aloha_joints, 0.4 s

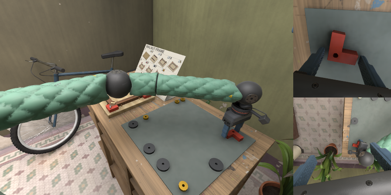R joints 126 60 -92 98 -67 116 -137, 678 -419 482, 0 0 -100, 0 100 0, 110. L joints 86 -11 -89 52 -95 89 -55, 870 -325 28, 0 0 -100, -89 46 0, 70. Torso joints 605. Base. Camera 284 -330 519, 64 55 -54, 64 -77 -3
[1.497, -0.186, -1.545, 0.901, -1.659, 1.546, -0.957, 0.64, 2.194, 1.045, -1.601, 1.715, -1.172, 2.016, -2.387, 1.00, 0.605, 0.000, 0.000, 0.000]

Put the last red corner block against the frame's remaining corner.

[1.494, -0.185, -1.548, 0.902, -1.661, 1.543, -0.953, 0.64, 2.194, 1.045, -1.601, 1.715, -1.171, 2.016, -2.387, 1.00, 0.605, 0.000, 0.000, 0.000]
